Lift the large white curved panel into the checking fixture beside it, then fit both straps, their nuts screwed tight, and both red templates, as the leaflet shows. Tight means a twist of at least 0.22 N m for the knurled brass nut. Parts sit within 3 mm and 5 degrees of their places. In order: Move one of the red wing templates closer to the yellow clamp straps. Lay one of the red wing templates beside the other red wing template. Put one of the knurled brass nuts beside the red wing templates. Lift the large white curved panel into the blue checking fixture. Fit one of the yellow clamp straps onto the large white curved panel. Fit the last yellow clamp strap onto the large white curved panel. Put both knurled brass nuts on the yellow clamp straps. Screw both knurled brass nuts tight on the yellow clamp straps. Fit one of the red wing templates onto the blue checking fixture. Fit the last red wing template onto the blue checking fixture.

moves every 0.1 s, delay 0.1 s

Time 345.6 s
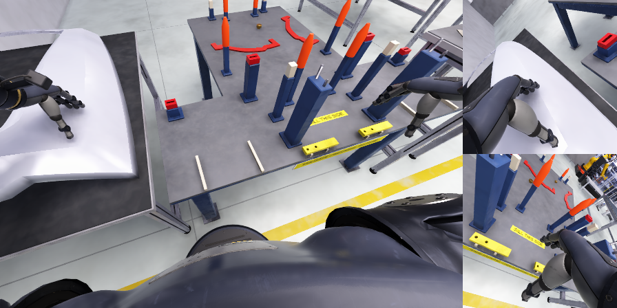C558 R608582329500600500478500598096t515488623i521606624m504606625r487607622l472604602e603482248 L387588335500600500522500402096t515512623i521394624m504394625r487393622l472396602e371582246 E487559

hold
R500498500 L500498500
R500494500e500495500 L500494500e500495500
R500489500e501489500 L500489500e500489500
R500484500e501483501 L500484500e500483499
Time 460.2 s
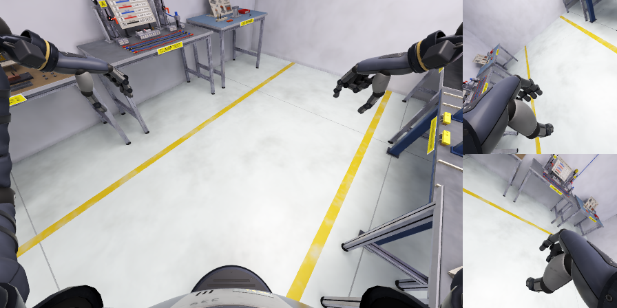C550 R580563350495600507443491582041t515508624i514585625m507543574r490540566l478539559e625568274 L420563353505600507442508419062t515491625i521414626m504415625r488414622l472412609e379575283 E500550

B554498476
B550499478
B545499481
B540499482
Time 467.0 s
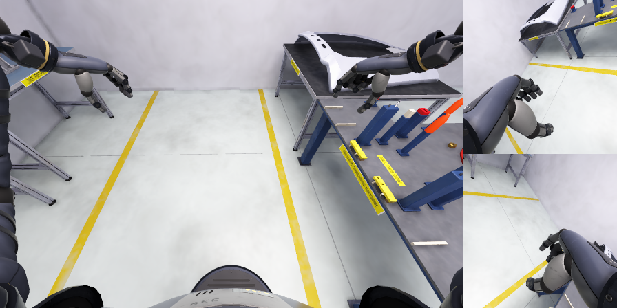C550 R580563350495600507443491582041t515508624i514585625m507543574r490540566l478539559e625568275 L420563353505600507442509419062t515491625i521414626m504415625r488414622l472412609e379575283 E500550

B565501502
B568501501
B569500500
B571500499
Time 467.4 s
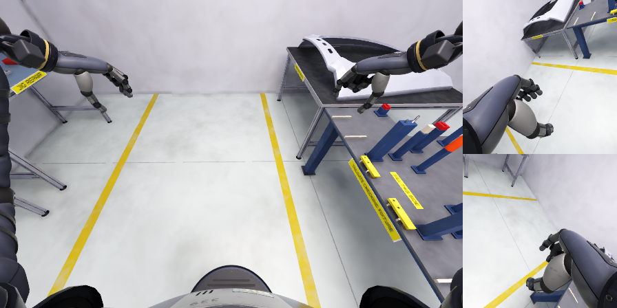C550 R580563350495600507443491582041t515508624i514585625m507543574r490540566l478539559e625568274 L420563353505600507442509419062t515491625i521414626m504415625r488414622l472412609e379575283 E500550

B572500500
B573500501
B573500501
B573500501
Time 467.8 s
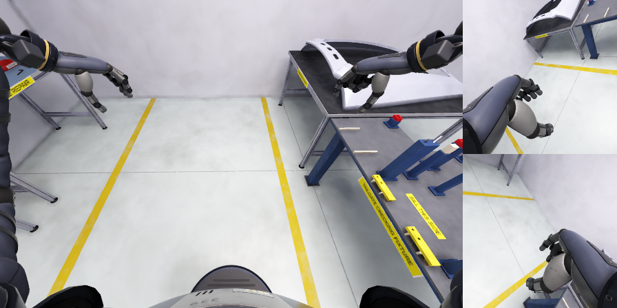C550 R580563350495600507443491582041t515508624i514585625m507543574r490540566l478539559e625568275 L420563353505600507442509419062t515491625i521414626m504415625r488414622l472412609e379575283 E500550

B572500501
B570500502
B567500502
B565500501
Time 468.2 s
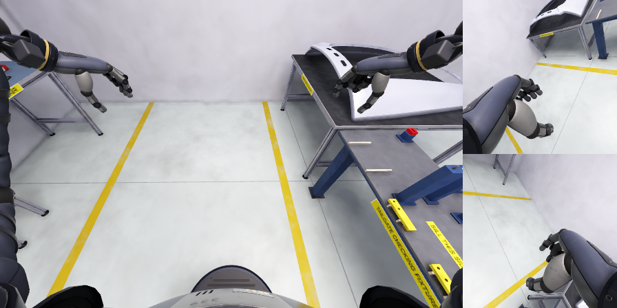C550 R580563350495600507443491582041t515508624i514585625m507543574r490540566l478539559e625568274 L420563353505600507442508419062t515491625i521414626m504415625r488414622l472412609e379575283 E500550

B563500501
B559500501
B555500501
B551500501
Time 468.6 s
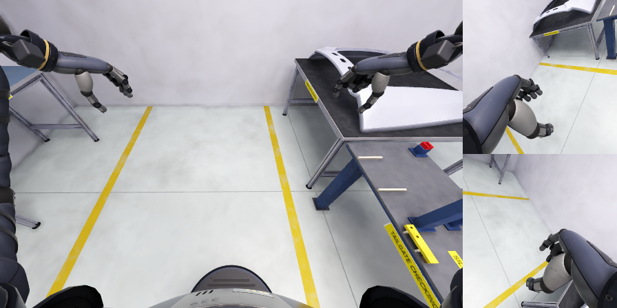C550 R580563350495600507443492582041t515508624i514585625m507543574r490540566l478539559e625568274 L420563353505600507442508419062t515491625i521414626m504415625r488414622l472412609e379575282 E500550

B546500501
B540500500
B535500500
B530500500
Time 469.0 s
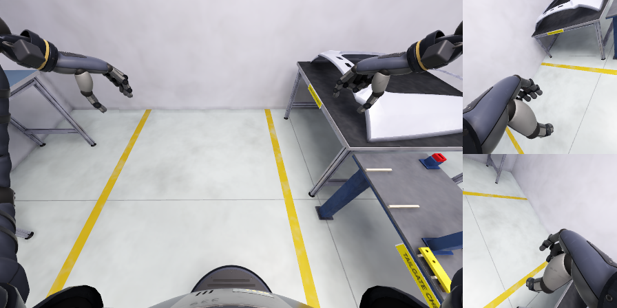C550 R580563350495600507443492582041t515508624i514585625m507543574r490540566l478539559e625568274 L420563353505600507442508419062t515491625i521414626m504415625r488414622l472412609e379575283 E500550

B524500500
B518500500
B512500500
B506500500
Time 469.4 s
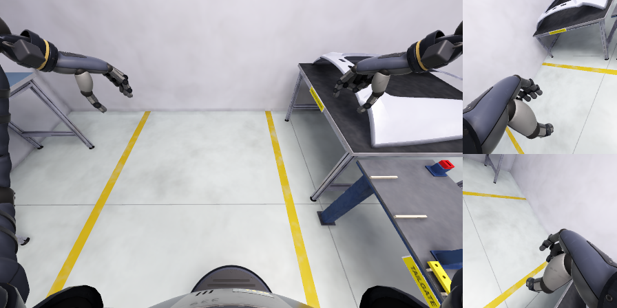C550 R580563350495600507443492582041t515508624i514585625m507543574r490540566l478539559e625568274 L420563353505600507442508419062t515491625i521414626m504415625r488414622l472412609e379575282 E500550

B503500500
B506500499
B512500499
B519500500
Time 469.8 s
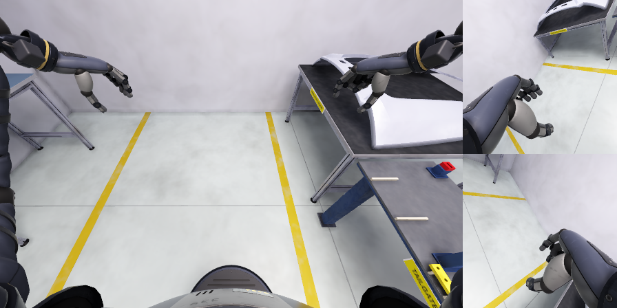C550 R580563351495600507443491582041t515508624i514585625m507543574r490540566l478539559e625568276 L420563353505600507442509419062t515491625i521414626m504415625r488414622l472412609e379575284 E500550

B525500500
B531500501
B537500501
B542500502
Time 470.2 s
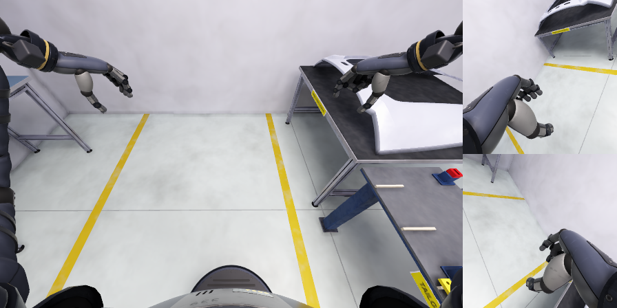C550 R580563351495600507443491582041t515508624i514585625m507543574r490540566l478539559e625568275 L420563353505600507442509419062t515491625i521414626m504415625r488414622l472412609e379575283 E500550

B547500501
B551500501
B555500501
B559501501
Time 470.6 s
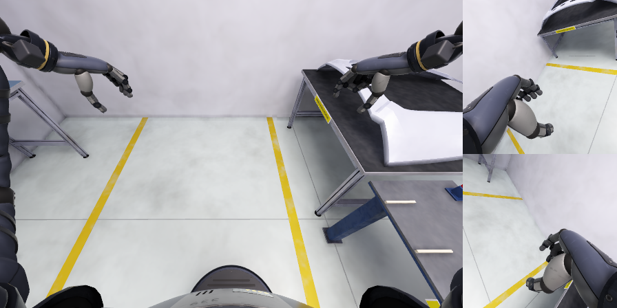C550 R580563350495600507443491582041t515508624i514585625m507543574r490540566l478539559e625568275 L420563353505600507442509419062t515491625i521414626m504415625r488414622l472412609e379575283 E500550

B563501501
B566500500
B568500499
B570500501
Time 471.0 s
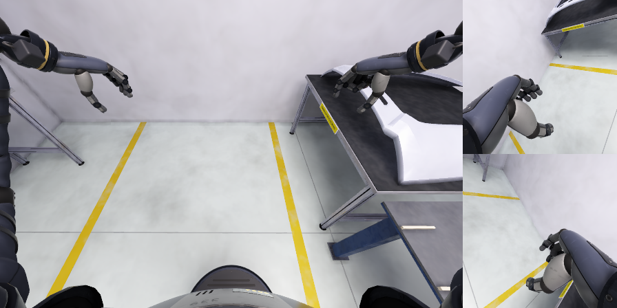C550 R580563350495600507443491582041t515508624i514585625m507543574r490540566l478539559e625568275 L420563353505600507442509419062t515491625i521414626m504415625r488414622l472412609e379575283 E500550

B572500501
B573500501
B573500501
B572500501
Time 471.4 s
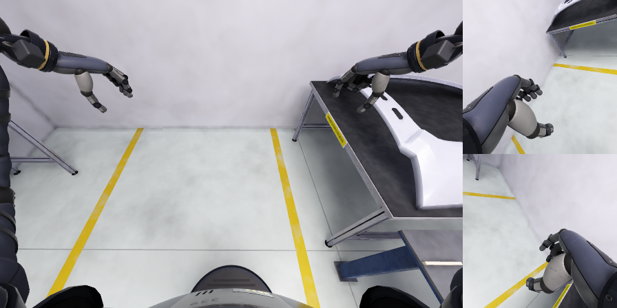C550 R580563350495600507443491582041t515508624i514585625m507543574r490540566l478539559e625568275 L420563353505600507442508419062t515491625i521414626m504415625r488414622l472412609e379575283 E500550

B571500501
B570500501
B569501501
B567501501
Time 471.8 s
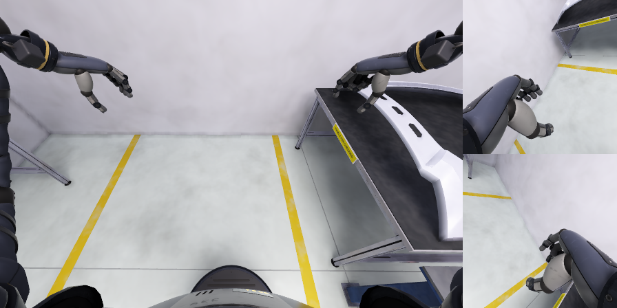C550 R580563350495600507443491582041t515508624i514585625m507543574r490540566l478539559e625568275 L420563353505600507442508419062t515491625i521414626m504415625r488414622l472412609e379575283 E500550

B564500500
B560500499
B557500500
B553500501
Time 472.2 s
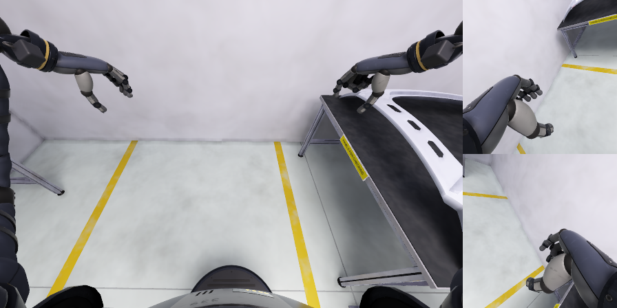C550 R580563350495600507443491582041t515508624i514585625m507543574r490540566l478539559e625568274 L420563353505600507442508419062t515491625i521414626m504415625r488414622l472412609e379575283 E500550

B548500501
B543500501
B538500501
B532500500
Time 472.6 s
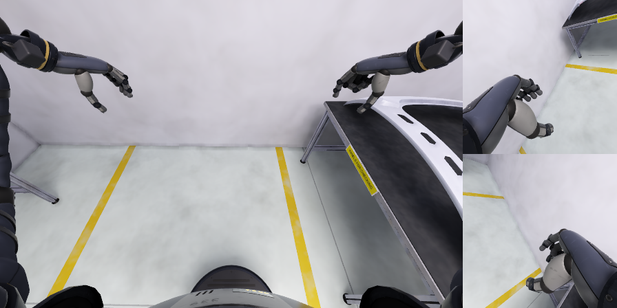C550 R580563350495600507443492582041t515508624i514585625m507543574r490540566l478539559e625568274 L420563353505600507442508419062t515491625i521414626m504415625r488414622l472412609e379575282 E500550

B527500500
B521500500
B515500500
B508500500
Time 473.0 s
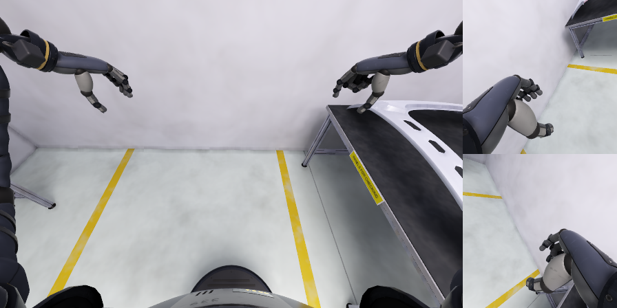C550 R580563350495600507443492582041t515508624i514585625m507543574r490540566l478539559e625568274 L420563353505600507442508419062t515491625i521414626m504415625r488414622l472412609e379575282 E500550

B504500500
B504500497
B507500493
B512500487
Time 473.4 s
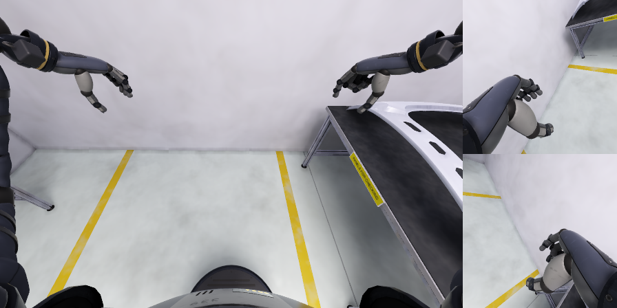C550 R580563351495600507443491582041t515508624i514585625m507543574r490540566l478539559e625568275 L420563353505600507442509419062t515491625i521414626m504415625r488414622l472412609e379575284 E500550

B518500481
B524500476
R501501501 B528500472
L501500501 B533499467
